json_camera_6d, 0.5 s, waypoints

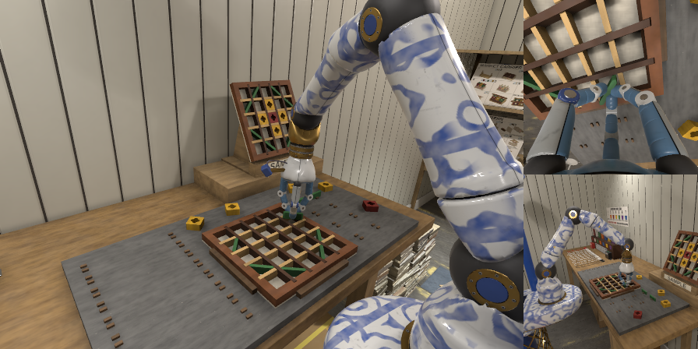R 82 96 784, -10 95 30, 12 -29 95, 3, tips 0 -14 146, 6 4 146, -6 5 145. Base. Camera 452, 4 -92 -39
{"arm": {"position": [0.082, 0.096, 0.784], "rotation": [-0.988, -0.126, 0.085, 0.118, -0.289, 0.950], "gripper": 0.003, "thumb": [0.000, -0.014, 0.146], "index": [0.006, 0.004, 0.146], "middle": [-0.006, 0.005, 0.145]}, "base": [0.000, 0.000, 0.000]}

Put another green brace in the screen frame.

{"arm": {"position": [0.080, 0.099, 0.786], "rotation": [-0.992, -0.091, 0.091, 0.116, -0.322, 0.940], "gripper": 0.000, "thumb": [-0.001, 0.000, 0.139], "index": [-0.003, -0.008, 0.138], "middle": [0.006, -0.004, 0.137]}, "base": [0.000, 0.000, 0.000]}
